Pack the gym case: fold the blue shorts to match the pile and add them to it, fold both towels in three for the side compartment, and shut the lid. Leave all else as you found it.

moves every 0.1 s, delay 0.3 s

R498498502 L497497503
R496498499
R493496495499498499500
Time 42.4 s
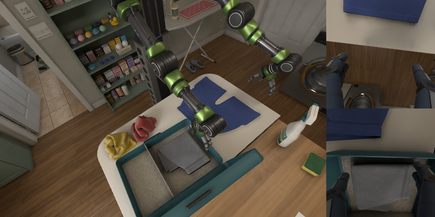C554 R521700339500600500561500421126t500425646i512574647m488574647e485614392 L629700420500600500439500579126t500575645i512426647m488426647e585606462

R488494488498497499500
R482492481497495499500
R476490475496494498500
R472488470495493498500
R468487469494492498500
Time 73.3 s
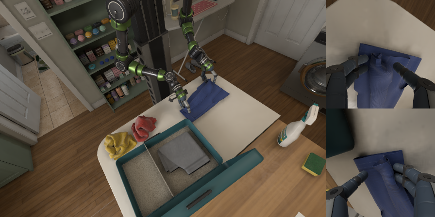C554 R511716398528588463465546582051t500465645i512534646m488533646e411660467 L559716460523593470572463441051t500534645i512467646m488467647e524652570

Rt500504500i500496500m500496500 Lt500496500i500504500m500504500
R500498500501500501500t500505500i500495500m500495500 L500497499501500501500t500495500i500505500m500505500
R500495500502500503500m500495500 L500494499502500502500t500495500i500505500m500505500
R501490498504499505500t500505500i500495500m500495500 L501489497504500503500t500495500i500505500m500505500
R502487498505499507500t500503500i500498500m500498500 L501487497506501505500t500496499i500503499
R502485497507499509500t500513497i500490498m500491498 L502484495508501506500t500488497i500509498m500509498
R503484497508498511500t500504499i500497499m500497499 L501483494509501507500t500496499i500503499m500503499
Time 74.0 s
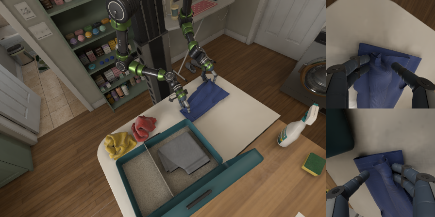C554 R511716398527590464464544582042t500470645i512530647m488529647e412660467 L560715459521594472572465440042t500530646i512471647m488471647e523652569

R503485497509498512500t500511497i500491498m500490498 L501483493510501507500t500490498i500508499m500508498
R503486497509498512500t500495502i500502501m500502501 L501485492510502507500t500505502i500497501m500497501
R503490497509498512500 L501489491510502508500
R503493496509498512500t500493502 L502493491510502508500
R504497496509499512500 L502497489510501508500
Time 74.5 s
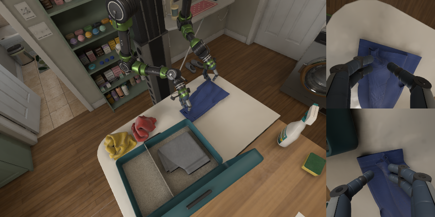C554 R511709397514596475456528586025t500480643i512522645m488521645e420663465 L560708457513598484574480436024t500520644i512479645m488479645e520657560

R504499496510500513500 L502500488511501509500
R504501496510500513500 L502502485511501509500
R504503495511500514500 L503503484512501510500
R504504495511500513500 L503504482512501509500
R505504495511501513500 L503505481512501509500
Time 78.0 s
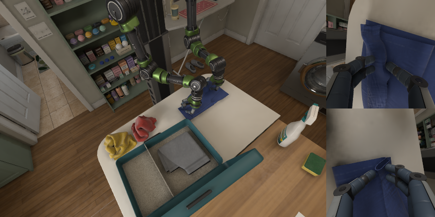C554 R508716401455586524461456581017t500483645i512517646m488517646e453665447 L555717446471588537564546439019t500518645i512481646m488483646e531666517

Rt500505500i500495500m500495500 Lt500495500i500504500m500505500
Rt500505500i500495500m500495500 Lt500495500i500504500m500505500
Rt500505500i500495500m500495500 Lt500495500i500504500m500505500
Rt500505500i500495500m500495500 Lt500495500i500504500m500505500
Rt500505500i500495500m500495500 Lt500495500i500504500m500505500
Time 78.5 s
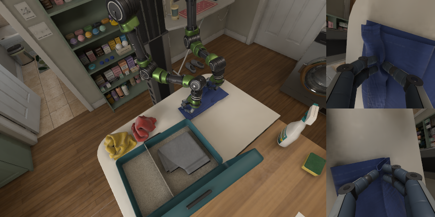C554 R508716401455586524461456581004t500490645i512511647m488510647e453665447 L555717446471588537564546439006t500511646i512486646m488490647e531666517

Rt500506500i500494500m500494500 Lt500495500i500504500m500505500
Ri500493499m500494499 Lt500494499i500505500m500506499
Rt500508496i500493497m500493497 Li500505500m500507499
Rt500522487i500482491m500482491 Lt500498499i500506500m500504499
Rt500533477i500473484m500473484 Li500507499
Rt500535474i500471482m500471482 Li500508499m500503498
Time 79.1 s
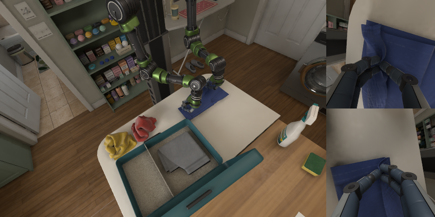C554 R508716401455586524461456581000t500493647i512506648m488505648e453665447 L555717446471588537564546439000t500506647i512491647m488493648e531666517

Rt500534476i500472483 Lt500489495i500507497m500509496
Rm500473483 Lt500476487i500516491m500519490
R499499501 Lt500466477i500524484m500527484
Lt500464474i500527483m500530482
Lt500466475i500526484
hold
Lm500528483
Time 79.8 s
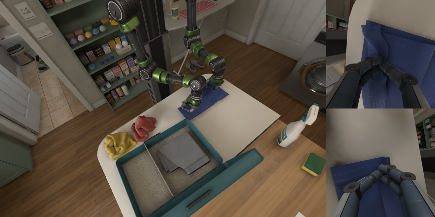C554 R508716401455586524461456581000t500496645i512504647m488503647e453665447 L555717446471588537564546439000t500505646i512495646m488496647e531666517

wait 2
R499496501 L499495501
R499492501 L499490501
R499489501 L499487500
R499488501500500501500 L499486500
R499488501 L499486501
R500488500 L500487501
L500491501
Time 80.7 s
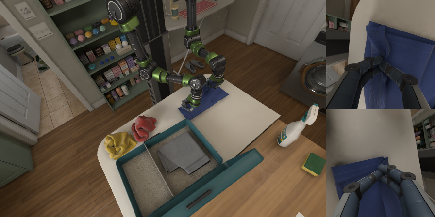C554 R508713401455586524461456581000t500496645i512504647m488503647e453665447 L555713446471588537564546439000t500505646i512495646m488496647e531666517

L500495500501500500500
L499498500
R499499501
hold
hold
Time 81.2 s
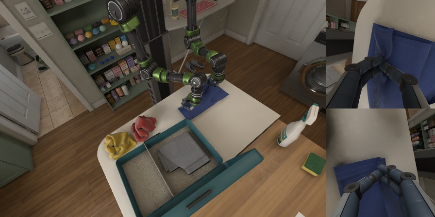C554 R508710401454585524461456581000t500496645i512504647m488503647e454665446 L555710446472588538564547439000t500505646i512495646m488496647e531666516

R500497500500500499500 L500496501499500499500
R500495499499500498500 L500492500498499499500
R500491498498500496500 L500486499497499498500
R500489498497499495500 L500481497496499497500
R500486497496499493500 L500476496495500495500
R501485496496500492500 L500473495494500495500
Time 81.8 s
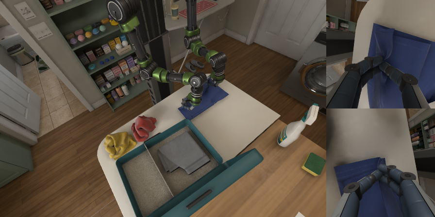C554 R508709401455586524461457581000t500496645i512504647m488503647e453665447 L555708445472589536565545439000t500505646i512495646m488496647e531666516

R501484495496500492500 L500471494494499495500
R501484495496500492500 L501471493493499495500t500467476
R501484495495500492500 L501471492493499494500
R501484494494500491500 L502471491492499493500
R502484493493501490500 L502469488491499492500
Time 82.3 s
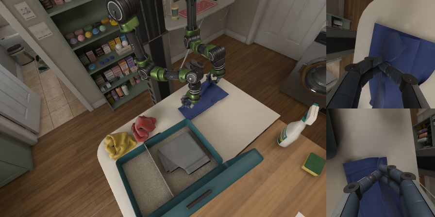C554 R509702398466592518456467583000t500496645i512504647m488503647e450666448 L556696443479594527569534436000t500505646i512495646m488496647e531666517

R503483492492501489500 L503467486491500492500
R503484492492501489500 L503467484490500492500
R503484492492501489500 L503469484490500492500
R503487493492501489500 L502474487490499492500
R501490495492501488500 L501479490490499492500
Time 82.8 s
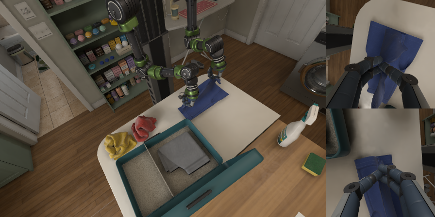C554 R511696395480598508453484587000t500497645i512504647m488503647e446666451 L557683437489598514572517433000t500505645i512495647m488496647e531666514

R499494499491501488500 L499487496489499492500
R496499502491501488500 L496495501488499491500
R493504507490502488500 L491505509488498491500
R490507511490502487500 L486511514488498490500
R488510514490502488500 L484515519488498491500
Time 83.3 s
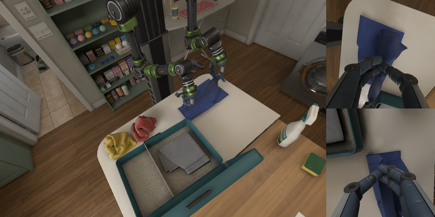C554 R512692392498600495453503588000t500497645i512504647m488503647e438666457 L558675432501600498574497433000t500504645i512495647m488496647e530666517

R488511514491502489500 L483517520489498492500
R490510512493502491500 L486516518491499494500
R492508509495501494500 L489514514494499495500
R495505506497500497500t500529479m500478486 L494508509
Rm500481488 L497503504498500499500
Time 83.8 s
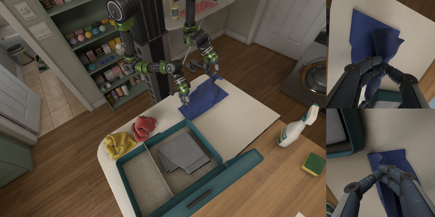C554 R508696397514597481458523588000t500500644i512504647m488498645e420662467 L552681439514597481574477437000t500504645i512495646m488496647e529664540

Lt500468477
hold
hold
hold
hold
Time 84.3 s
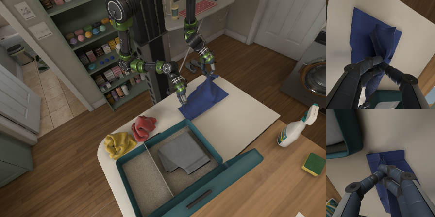C554 R507697398516596478459527587000t500501643i512504647m488496644e416661468 L551683441517596477574472438000t500504645i512495647m488496647e531663546

hold
hold
hold
hold
hold
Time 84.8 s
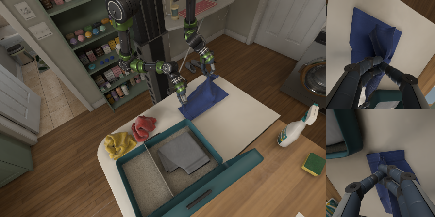C554 R507697398516596478459527587000t500501643i512504647m488496644e416661468 L551683441517596477574473438000t500504645i512495646m488496647e531663546

hold
hold
hold
hold
hold
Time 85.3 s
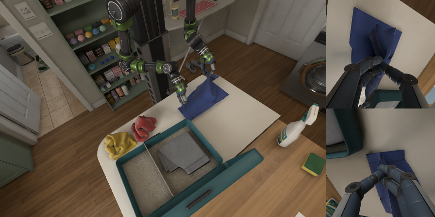C554 R507697398516596478459527587000t500501643i512504647m488496644e416661468 L551683441517596477574473438000t500504645i512495646m488496647e531663546

hold
R501498498501500500500 L501497498501500501500
R503496496502500501500 L504494495502500502500
R505493492503500503500 L507489490504499503500
R506491489505500504500 L510486486506499504500
R509488486506499505500 L512483482507499505500
R510488484507499506500 L515482479508499506500
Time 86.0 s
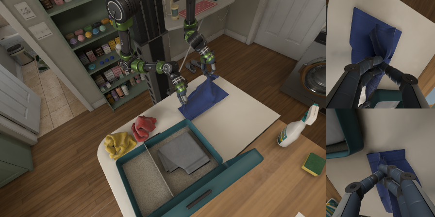C554 R507696397515597480458524588000t500501643i512504647m488496644e419662467 L552681439515597480574475438000t500504645i512495646m488496647e530664541

R511488483508499507500 L516482478508499506500
R511489482508499507500 L517483477508499507500
R511490482508499507500 L517485477508499507500
R511491483508499506500 L517487477508499507500
R511493484507499506500 L516489477507499506500
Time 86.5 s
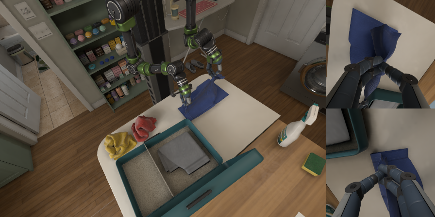C554 R512692390507599491456511589000t500501643i512504647m488496644e434666459 L558674430507599492577489437000t500504645i512495646m488497647e530666519

R512495484506499505500 L517491476507498505500
R512496483505499504500 L517492476506498504500
R512496483505499504500 L517493476505498503500
R512497483504499504500 L518495475504499503500
R512497484504499504500 L518496475504499503500
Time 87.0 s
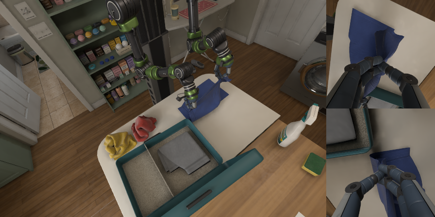C554 R517689381498600503453496588000t500501643i512504647m488496644e448666448 L566670418497600504579505438000t500504645i512495646m488497647e535663497

R511498485504499503500 L517496477504499503500
R510498487504499502500 L515497480503499503500
R508499489503499502500 L511498484502499502500
R505498493 L508499489502499502500
R503499497 L505498494
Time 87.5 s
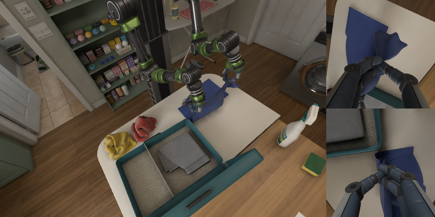C554 R522688374493599510452488587000t500501643i512504647m488496644e458664439 L573668407493599511579512440000t500504645i512495646m488497647e541657483

R500499500
L500499501
hold
hold
hold
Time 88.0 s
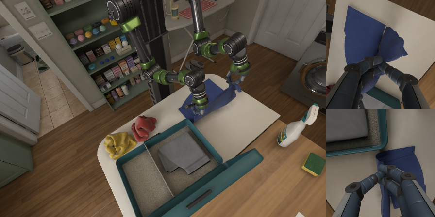C554 R523688373492599511452487587000t500501643i512504647m488496644e460663437 L575668405491599512579514441000t500504645i512495646m488497647e543655479

hold
hold
hold
hold
hold
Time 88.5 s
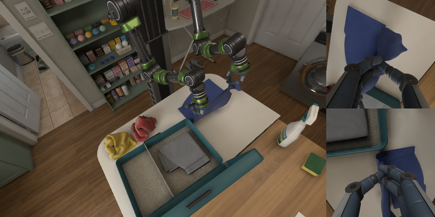C554 R523688373492599510452487587000t500501643i512504647m488496644e460663437 L575668405491599512579514441000t500504645i512495646m488497647e543655479

hold
hold
hold
hold
hold
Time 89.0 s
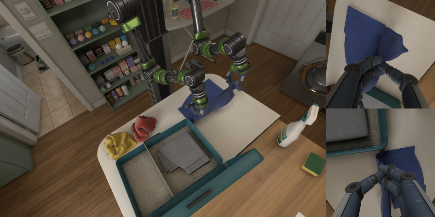C554 R523688373492599510452487587000t500501643i512504647m488496644e460663437 L575668405491599512579514441000t500504645i512495646m488497647e543655479

hold
hold
hold
hold
hold
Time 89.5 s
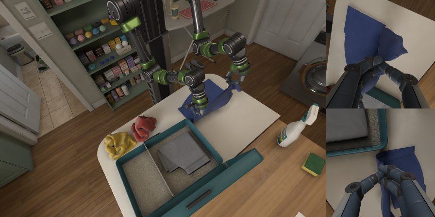C554 R523688373492599510452487587000t500501643i512504647m488496644e460663437 L575668405491599512579514441000t500504645i512495646m488497647e543655479

hold
hold
hold
hold
hold
hold
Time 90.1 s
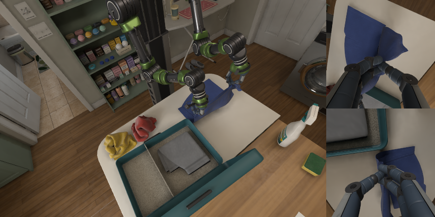C554 R523688373492599510452487587000t500501643i512504647m488496644e460663437 L575668405491599512579514441000t500504645i512495646m488497647e543655479

R498499504 L497499505499499499500
R495499508498500499500 L494498509498498498500
R491498513496500497500 L489498516496497497500
R487498518494500496500 L485498521494496496500
R485498521493500495500 L481499527493496495500
R483499524492500494500 L479499529493495494500
R483499523492501493500 L479499530493495494500
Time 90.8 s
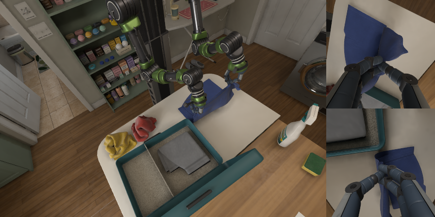C554 R521688376495600507452492587000t500501643i512504647m488496644e456664441 L572668409494600507582509443000t500504645i512495646m488497647e540658485

R484500523492501493500 L479500530492494494500
R485500521493501494500 L479502530493493495500
R485502521494500495500 L479504530494492496500
R486505520494501496500 L479508529495491497500
R486508519494501496500 L479512529496491498500
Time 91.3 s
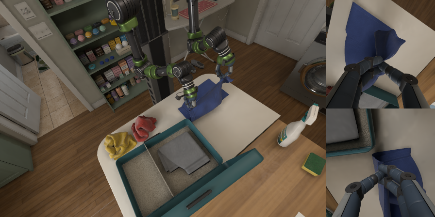C554 R514688386504600495453507588000t500501643i512504647m488496644e441666454 L563668422503600495586495450000t500504645i512495646m488497647e533664502

R487510518494501495500 L480516528496491498500
R487511518495500495500 L480518528496491498500
R488512517495500495500 L481520526496491498500
R489513516495501496500 L482520525496492498500
R489514515495501496500t500527480 L484521523497494499500
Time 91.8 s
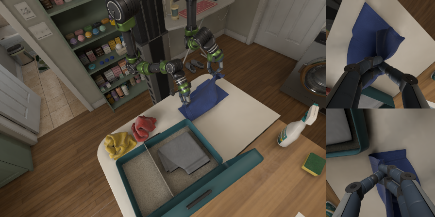C554 R509691394511598486454518587000t500501643i512504647m488495644e426664464 L555674434508599489592488462000t500503645i512495646m488497647e530666520

R490514515496500497500 L485522522497495499500
R490515514497500497500 L485524521497496499500
R491516514497500497500 L486526521497496499500
R491518513497500497500 L486528520497496499500
R491518513497500498500 L487529519498496499500
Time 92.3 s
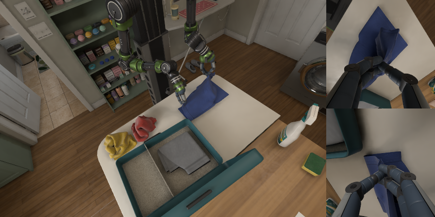C554 R504698401517596479456527586000t500501643i512504647m488495644e414660470 L547684445512598484595484473000t500503645i512495646m488497647e531665537

R492518511497500498500 L488528516498496500500
R494516509497500498500 L491525514498496500500
R495513506 L493521510
R497510505499500499500 L495516508499498500500
hold
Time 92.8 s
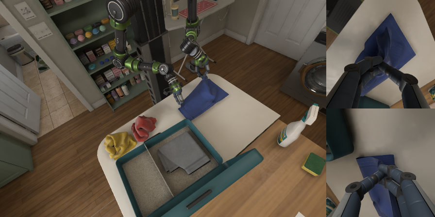C554 R501705405520595474457532584000t500501643i512504647m488495643e405656471 L543696452514597482596482478000t500503645i512495646m488497647e536662548

hold
hold
L500500500
hold
hold
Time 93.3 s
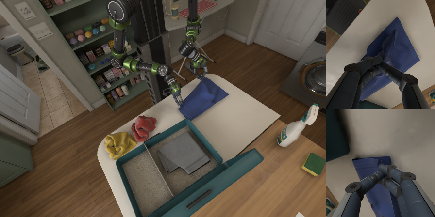C554 R500708406520594473457533584000t500501643i512504647m488495643e403656471 L541700454514597481596482480000t500503645i512495646m488497647e538661551

hold
L500500501499500499500
hold
hold
hold
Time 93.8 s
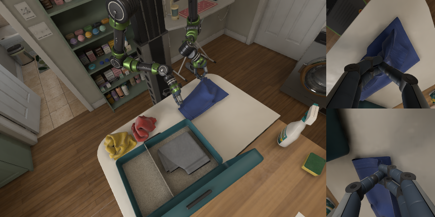C554 R500708406520594474457533584000t500501643i512504647m488495643e403656471 L542700454515597481596482480000t500503645i512495646m488497647e538661551

R501497498 L502496497501501501500
R503494496501500501500 L504492494
R506490492502500502500 L508485488502503501500
R508487489504500503500 L511481484503504501500
R510484485505500504500 L515476479504505502500
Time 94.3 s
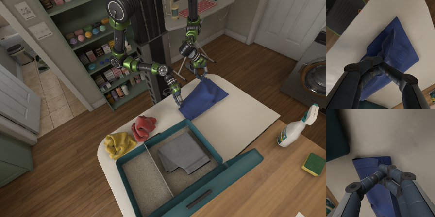C554 R501707406520594474457533584000t500501643i512504647m488495643e404656471 L542699453514597481596482479000t500503645i512495646m488497647e537661550

R511483484505500504500 L517474477504505502500
R513482482505500505500 L519473475504506502500
R513483482506500505500 L519474474504506502500
R514484481506500505500 L520476474504507502500
R514486481506500505500 L520477473505506502500
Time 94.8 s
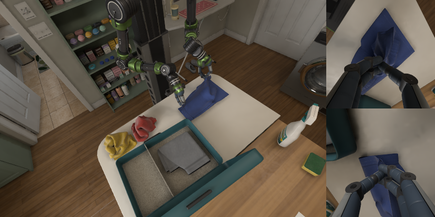C554 R505700399514597481456523587000t500501643i512504647m488495643e415661470 L549688443510599486594486470000t500503645i512495646m488497647e531664539

R514487481506500505500 L521479473505506502500
R514488481506500505500 L521480472505506502500
R514489481506500505500 L521481472505505503500
R514489480506499505500 L521482471505505504500
R514489480506499505500 L522483471505505504500
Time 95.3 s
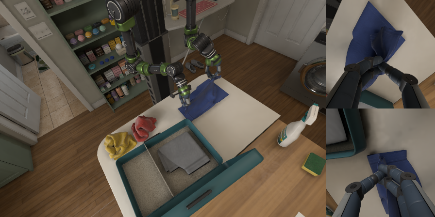C554 R511694390507599491454511588000t500501643i512504647m488495643e432665461 L558679430505600493591492460000t500504645i512495646m488497647e530666518

R515490480506499505500 L523484470505505504500
R515491480506500505500 L523485470505505504500
R515492480506500505500 L523486470505504504500
R514493481506500505500 L522488472504504504500
R513495483505499504500 L520490475504504504500
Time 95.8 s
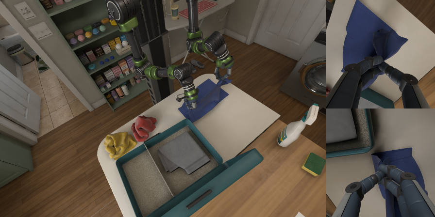C554 R517691382500600500453500588000t500501643i512504647m488494643e447666449 L567672418499600501589501454000t500504645i512495646m488497647e535663497

R510496487504499503500 L515492480503503503500
R507497491 L511494486502502502500
R503498495501500501500 L505496493
L502497498
hold
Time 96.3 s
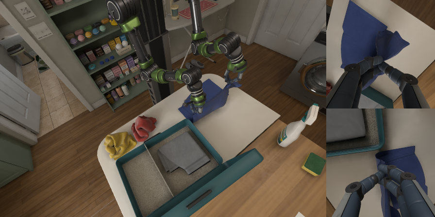C554 R522689374494600507452491588000t500501643i512504647m488494643e457664440 L575669407494600508586509450000t500504645i512496646m488497647e541657482

hold
hold
hold
hold
hold
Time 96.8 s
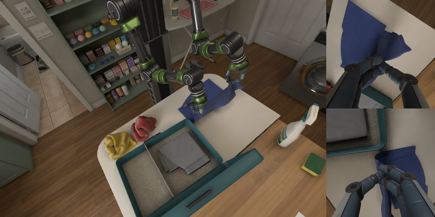C554 R522688374494600508453490588000t500501643i512504647m488494643e458663439 L575668406494600507586509450000t500504645i512496646m488497647e542657481

hold
L499499502
hold
hold
hold
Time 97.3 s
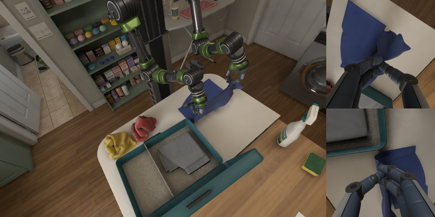C554 R522688374494600508453490588000t500501643i512504647m488494643e458664439 L575668406494600507586509450000t500504645i512496646m488497647e542657481

hold
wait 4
R498501504499500500500 L498502503499500499500
R496504507498500499500 L497504506498498498500
R493507511496500497500 L494508510497497497500
R491509514495500495500 L492510513495495496500
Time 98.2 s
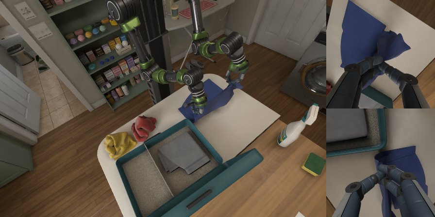C554 R522689374494600508453490588000t500501643i512504647m488494643e458664439 L575668407494600507586509450000t500504645i512496646m488497647e542657482

R489510517494501495500 L489513517495495495500
R488511517494501495500 L487515519494494495500
R488511517494501495500 L487516520495495496500
R488511516495500496500 L486516520496495497500
R489510515495501496500 L486515521496495497500
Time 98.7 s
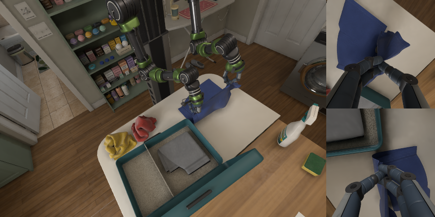C554 R519693379500600500453500588000t500501643i512504647m488494643e449666448 L572673412500600500589500455000t500504645i512495646m488497647e537661492

R489510514495501496500 L486515521496495497500
R490510514495501496500 L486515521496495497500
R490510515495500496500 L486515521497495498500
R490510515495500496500 L486516521497496498500
R489511514496500496500 L486516520497497498500
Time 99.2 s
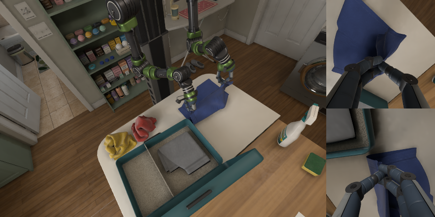C554 R515697385506600493454509588000t500501643i512504647m488494643e437666457 L567680420505600494592494462000t500503645i512495646m488497647e532665507

R490511514496500497500 L486517520497497498500
R490511513496500497500 L486516519497497499500
R491511513496500497500 L487517519497496499500
R490511513496500497500 L487517519497497499500
R490511513496500497500 L487518519497497498500
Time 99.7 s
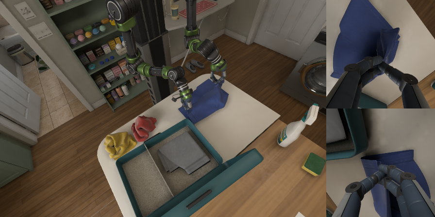C554 R511702391511598485455518587000t500501643i512504647m488494643e427664464 L560688429508599489594489468000t500503645i512495646m488497647e530666521

R490510513496500496500 L487518519497497498500
R491510513496500496500 L486518519498497499500
R491510513496500497500 L486518519498497499500
R491510512496500497500 L487518518498498499500
R492510511496500497500 L487518518498498499500
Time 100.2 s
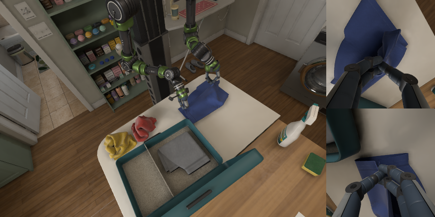C554 R507707396515597480456525586000t500501643i512504647m488494643e417661469 L555695436511598486595485472000t500503645i512495646m488497647e529665534

R492510511496500497500 L487518518498498499500
R492510511497500497500 L487518518498498499500
R493508510497500497500 L488518516498499499500
R494507509497500498500 L490516514498499499500
R495505507497500498500 L492512511
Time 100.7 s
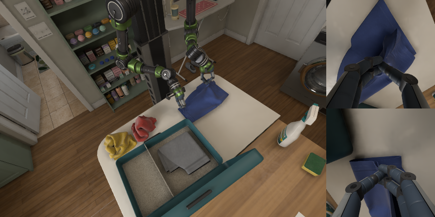C554 R503712402520594474458533584000t500501643i512504647m488494643e409658471 L549704445513598483596483476000t500503645i512495646m488497647e532663544

R496504505 L494508508499499500500
R498502503 L497505505
hold
hold
hold
